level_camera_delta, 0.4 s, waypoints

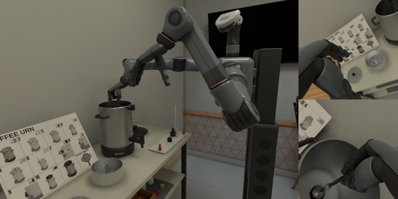R -206 250 1110, -3 100 -1, -96 -3 28, 2, tips 17 37 123, 24 55 125, 6 55 124, -13 41 60. L 3 81 699, 0 100 0, 94 0 -33, 96, tips 17 13 122, 29 -106 123, 6 -107 125, -18 -107 121. Base. Camera 539, -1 20 98, 100 3 0

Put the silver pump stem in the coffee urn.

R500511500500500499498t501505499i500497499m500498499r500500501 L500500500500500500500 B500500500
